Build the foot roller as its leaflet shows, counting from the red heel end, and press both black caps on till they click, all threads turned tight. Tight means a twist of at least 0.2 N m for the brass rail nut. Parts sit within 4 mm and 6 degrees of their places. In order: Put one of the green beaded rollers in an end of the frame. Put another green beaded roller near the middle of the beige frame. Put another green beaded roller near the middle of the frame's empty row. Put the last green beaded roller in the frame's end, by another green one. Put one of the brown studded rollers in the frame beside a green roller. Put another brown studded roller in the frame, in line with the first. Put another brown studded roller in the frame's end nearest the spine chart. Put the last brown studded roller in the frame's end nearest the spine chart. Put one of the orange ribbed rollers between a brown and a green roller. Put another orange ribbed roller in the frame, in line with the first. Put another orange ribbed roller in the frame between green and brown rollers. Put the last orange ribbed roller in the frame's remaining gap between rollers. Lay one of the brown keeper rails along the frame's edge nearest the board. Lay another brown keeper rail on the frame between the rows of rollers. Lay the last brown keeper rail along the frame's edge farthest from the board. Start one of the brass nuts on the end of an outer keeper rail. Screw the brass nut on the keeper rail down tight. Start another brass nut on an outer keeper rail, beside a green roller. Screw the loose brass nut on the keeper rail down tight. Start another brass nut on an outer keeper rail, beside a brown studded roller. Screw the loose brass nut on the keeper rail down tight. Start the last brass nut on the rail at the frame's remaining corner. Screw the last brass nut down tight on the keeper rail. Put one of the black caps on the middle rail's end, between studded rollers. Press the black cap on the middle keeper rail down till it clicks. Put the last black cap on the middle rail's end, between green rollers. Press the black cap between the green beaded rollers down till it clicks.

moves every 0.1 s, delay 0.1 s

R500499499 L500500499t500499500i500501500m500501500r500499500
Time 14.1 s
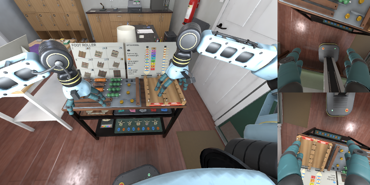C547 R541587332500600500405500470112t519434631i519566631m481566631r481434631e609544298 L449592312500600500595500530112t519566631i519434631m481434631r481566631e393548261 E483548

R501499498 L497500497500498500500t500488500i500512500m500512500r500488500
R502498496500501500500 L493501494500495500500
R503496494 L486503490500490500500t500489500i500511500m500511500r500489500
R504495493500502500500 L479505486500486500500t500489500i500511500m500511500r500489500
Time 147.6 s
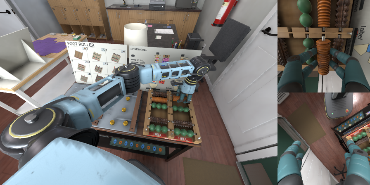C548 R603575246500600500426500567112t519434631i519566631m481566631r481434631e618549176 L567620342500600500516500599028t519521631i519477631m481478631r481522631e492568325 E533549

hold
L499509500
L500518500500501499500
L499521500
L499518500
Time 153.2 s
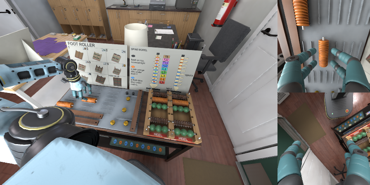C548 R603576246500600500426500567112t519434631i519566631m481566631r481434631e619549177 L419624351500600500516500599036t519526631i519474631m481474631r481526631e391544284 E533549

hold
hold
L503510498t500502500i500498500m500497500r500503500
L505521498e501507507
L504525498i500498500m500498500
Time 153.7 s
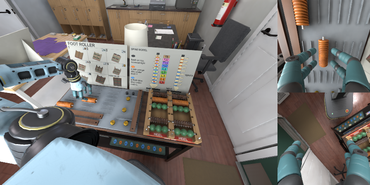C548 R603576246500600500426500567112t519434631i519566631m481566631r481434631e619549177 L420627350500600500516500599039t519528631i519473631m481472631r481528631e391545285 E533549

L502521499
L501513499
hold
L500502499
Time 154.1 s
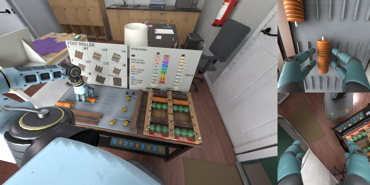C548 R603575246500600500426500567112t519434631i519566631m481566631r481434631e619549177 L420632350500600500516500599040t519528631i519472631m481472631r481529631e392546287 E533549

hold
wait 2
Lt500494500i500505500m500505500r500495500
hold
Lt500494500i500505500r500494500
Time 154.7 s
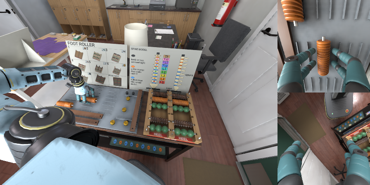C548 R603575246500600500426500567112t519434631i519566631m481566631r481434631e619549177 L420633350500600500516500599033t519524631i519475631m481475631r481526631e392546287 E533549

Lt500494500i500505500m500505500r500494500
Lt500499500i500500501m500500501r500494500
Lt500497499i500503499m500503499r500497499
Lt500493497i500510497m500510497r500492497
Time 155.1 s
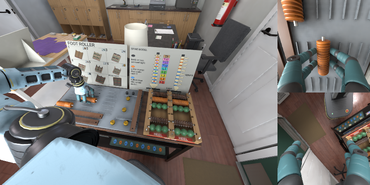C548 R603575246500600500426500567112t519434631i519566631m481566631r481434631e619549177 L420633350500600500516500599031t519522632i519475632m481475632r481522632e392546287 E533549

L500498499t500489496i500517494m500517494r500486495
L500488499t500488496i500519494m500518494r500484494
L501476499i500518494
L507461497
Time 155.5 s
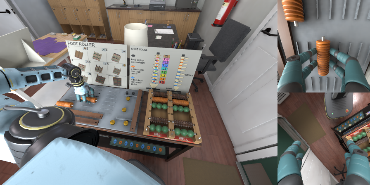C548 R603575246500600500426500567112t519434631i519566631m481566631r481434631e619549177 L420629350500600500516500599028t519521631i519477631m481477631r481521631e392545285 E533549

L515452495
L532459491
L549472488e501504508
L561486485e504510520
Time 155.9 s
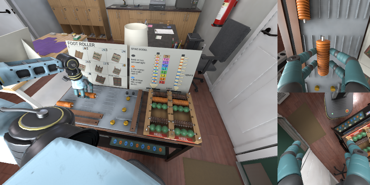C548 R603575246500600500426500567112t519434631i519566631m481566631r481434631e619549177 L427617349500600501516499599028t519521631i519477631m481477631r481521631e391544284 E533549

L566494484
L567498483
L567499483
L567500483
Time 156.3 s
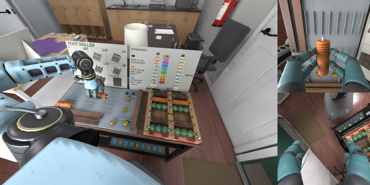C548 R603576246500600500426500567112t519434631i519566631m481566631r481434631e619549177 L449615344499600500516500599028t519521631i519477631m481477631r481521631e394549295 E533549

L567500483
L567500483
L567499482
L568499482
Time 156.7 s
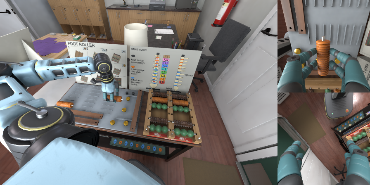C548 R603576246500600500426500567112t519434631i519566631m481566631r481434631e619549177 L475615338499600500516500599028t519521631i519477631m481477631r481521631e404557311 E533549

L568499483
L567499483e556524542
L567499483
L567499483
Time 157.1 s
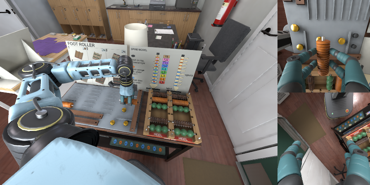C548 R603576246500600500426500567112t519434631i519566631m481566631r481434631e619549176 L498615332499600500516501599028t519521631i519477631m481477631r481521631e422566326 E533549

L567499483
L566500482
L564500483
L556505485
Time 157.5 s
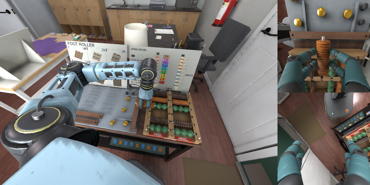C548 R603575246500600500426500567112t519434631i519566631m481566631r481434631e618549176 L520615327499600499516501599028t519521631i519477631m481477631r481521631e445571334 E533549

L545510488
L528513493
L513513496
L504510499
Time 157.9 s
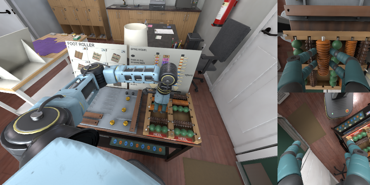C548 R603576246500600500426500567112t519434631i519566631m481566631r481434631e618549176 L532619324499600500516501599028t519521631i519477631m481477631r481521631e457573334 E533549

hold
L499502500
hold
hold
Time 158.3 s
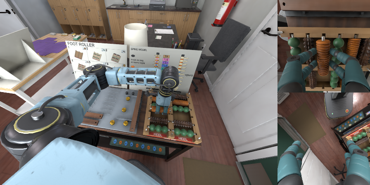C548 R603576246500600500426500567112t519434631i519566631m481566631r481434631e618549176 L533620324500600500516500599028t519521631i519477631m481477631r481521631e457574334 E533549

hold
hold
hold
L498500500
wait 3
L499509500
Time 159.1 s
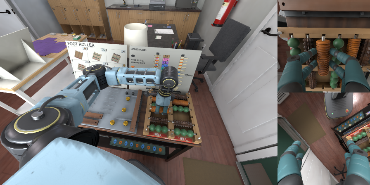C548 R603576246500600500426500567112t519434631i519566631m481566631r481434631e618549176 L532621324500600500516500599028t519521631i519477631m481477631r481521631e457574334 E533549

L499518500500501500500
L499522500
L499519500
L499512500
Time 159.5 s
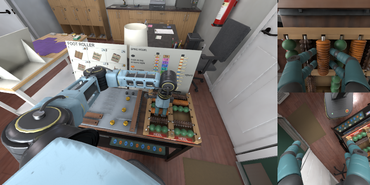C548 R603576246500600500426500567112t519434631i519566631m481566631r481434631e618549176 L533628324499600500517501599028t519521631i519477631m481477631r481521631e457576333 E533549

L499507499t500490497i500518494r500485495
hold
hold
hold
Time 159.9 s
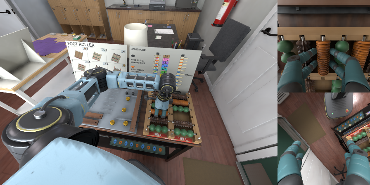C548 R603576246500600500426500567112t519434631i519566631m481566631r481434631e618549176 L533629324500600500517500599028t519521631i519477631m481477631r481521631e457577333 E533549

hold
Lt500493498i500512496m500512496r500489497
Lt500498499i500504499m500503499r500497499
Lt500501500i500499500m500499500r500501500
L499498500t500503500i500496500m500496500r500503500
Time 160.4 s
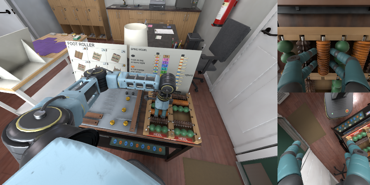C548 R603576246500600500426500567112t519434631i519566631m481566631r481434631e618549176 L533629324500600500517501599030t519522631i519476631m481477631r481523631e457577333 E533549

L499489500
L497478500
L488467502t500502500i500499500m500499500
L475462504r500501500
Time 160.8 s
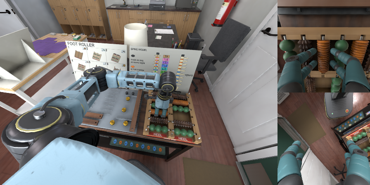C548 R603576246500600500426500567112t519434631i519566631m481566631r481434631e618549176 L532624324500600500517500599035t519524631i519473631m481474631r481525631e456575333 E533549

L458471507
L444484510
L435495512500500500500
L431499512
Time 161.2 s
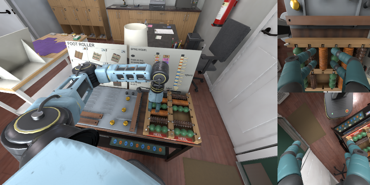C548 R603576246500600500426500567112t519434631i519566631m481566631r481434631e618549176 L518616327501600500517500599036t519526631i519473631m481474631r481525631e439571332 E533549

L431499513
L431500512
L431500512
L430500511
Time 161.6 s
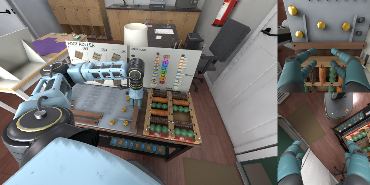C548 R603575246500600500426500567112t519434631i519566631m481566631r481434631e619549176 L493616332501600500517499599036t519526631i519473631m481474631r481526631e416564322 E533549

L430499511
L430499510
L431499509
L431499508e469471445
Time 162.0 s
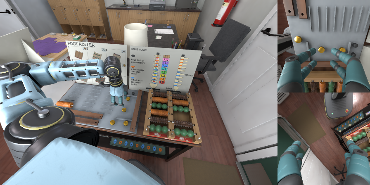C548 R603575246500600500426500567112t519434631i519566631m481566631r481434631e619549177 L472616335501600500517500599036t519526631i519473631m481474631r481526631e399553305 E533549

L431499506e475477445
L431499506
L431500505500499501500
L431500504
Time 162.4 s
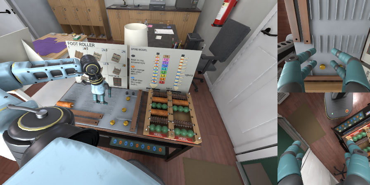C548 R603576246500600500426500567112t519434631i519566631m481566631r481434631e619549177 L446616338501600500517500599036t519526631i519473631m481474631r481526631e392545286 E533549

L431499504
L431499503
L431499502e498493468
L431499503e499497475
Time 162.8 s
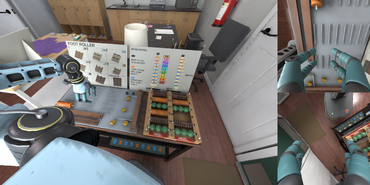C548 R603576246500600500426500567112t519434631i519566631m481566631r481434631e619549177 L423616340501600500516500599036t519526631i519473631m481474631r481526631e390541273 E533549

L431499503e499500480
L431500503
L431501503
L434503503
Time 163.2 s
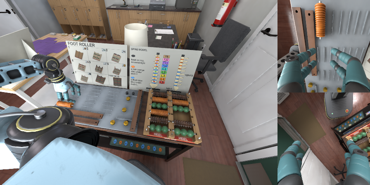C548 R603576246500600500426500567112t519434631i519566631m481566631r481434631e619549177 L399616341501600500516500599036t519526631i519473631m481474631r481526631e390541268 E533549

L446511502
L460519501500500501500
L476521501e498510506
L488517501e499507505
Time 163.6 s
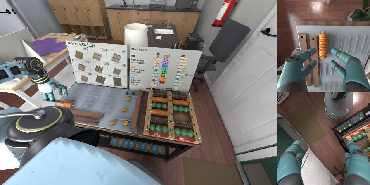C548 R603576246500600500426500567112t519434631i519566631m481566631r481434631e619549177 L385620341501600500516500599036t519526631i519473631m481474631r481526631e390543269 E533549

L497511500e499506503
Le500501502
L501502499
hold
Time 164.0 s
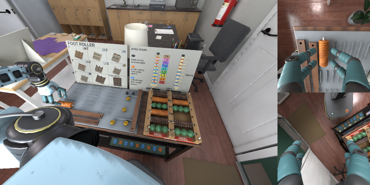C548 R603575246500600500426500567112t519434631i519566631m481566631r481434631e619549177 L383624341500600500516500599036t519526631i519473631m481474631r481526631e390543270 E533549

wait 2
L500499500
L500501500t500503500i500498500m500498500r500503500
L502510499
L505520499
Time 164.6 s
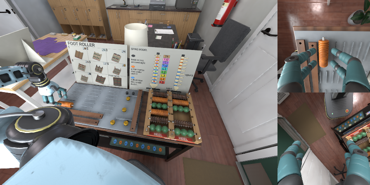C548 R603575246500600500426500567112t519434631i519566631m481566631r481434631e619549177 L383625342500600500516500599039t519528631i519472631m481473631r481527631e389543270 E533549

L505524499
L503521499
L501513499
L500507499
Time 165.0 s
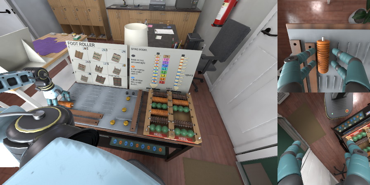C548 R603575246500600500426500567112t519434631i519566631m481566631r481434631e619549177 L384632341500600500516500599041t519529631i519472631m481472631r481528631e389545272 E533549

hold
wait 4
L501499499
hold
L501499499
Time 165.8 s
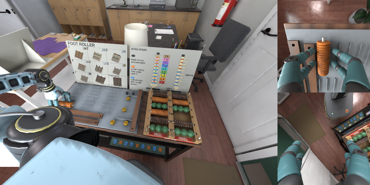C548 R603575246500600500426500567112t519434631i519566631m481566631r481434631e619549177 L384633341500600500516500599041t519529631i519472631m481472631r481528631e389545273 E533549

hold
hold
Lt500495500i500504500m500504500r500495500
hold
Lt500495500i500504500r500495500
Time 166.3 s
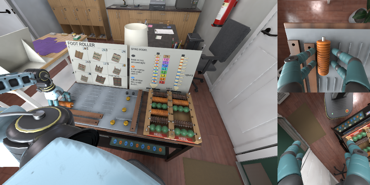C548 R603575246500600500426500567112t519434631i519566631m481566631r481434631e619549177 L384633341500600500516500599035t519525631i519474631m481474631r481525631e389545273 E533549

Lt500495500i500504500m500504500r500495500
Lt500495500i500504500r500495500
Lt500499500i500501500m500500501r500499500
Lt500496499i500507499m500507499r500493498
L501498499t500492497i500514496m500514496r500487495
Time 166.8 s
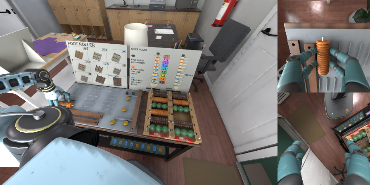C548 R603575246500600500426500567112t519434631i519566631m481566631r481434631e619549177 L384633341500600500516500599031t519522631i519475631m481475631r481523631e389545273 E533549

L500488499t500490496i500517494m500517494r500483494
L502475499e500497491
L508460499r500485495e501492486
L518451498e501491485
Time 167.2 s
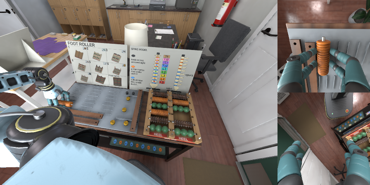C548 R603575246500600500426500567112t519434631i519566631m481566631r481434631e619549177 L385628341500600500516500599028t519521630i519477631m481477631r481521631e390543270 E533549

L536459497
L553473496
L565488495
L571495495e501498509
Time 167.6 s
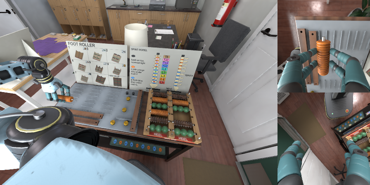C548 R603576246500600500426500567112t519434631i519566631m481566631r481434631e619549177 L397616341499600500516500599028t519521630i519477631m481477631r481521631e390540268 E533549

L572499495e500502515
L572500495e500505521
L573500495e501505528
L573500494e503509535
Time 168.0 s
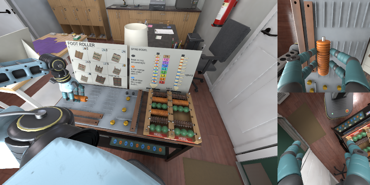C548 R603575246500600500426500567112t519434631i519566631m481566631r481434631e619549177 L421615340499600500516500599028t519521630i519477631m481477631r481521631e390541274 E533549

L573500494e504513540
L572500493
L572500493
L572499492
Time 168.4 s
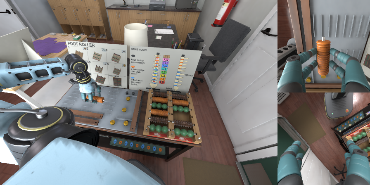C548 R603576246500600500426500567112t519434631i519566631m481566631r481434631e619549177 L446615338499600500516500599028t519521630i519477631m481477631r481521631e392546289 E533549

L572499491
L571499490
L571500490
L570500489
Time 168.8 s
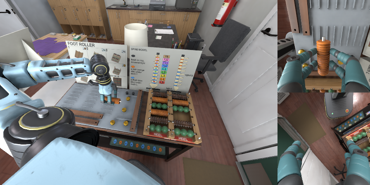C548 R603576246500600500426500567112t519434631i519566631m481566631r481434631e619549177 L473615335499600500516500599028t519521630i519477631m481477631r481521631e402555309 E533549

L570499488
L570499487e561528547
L570499486e566524541
L570499486
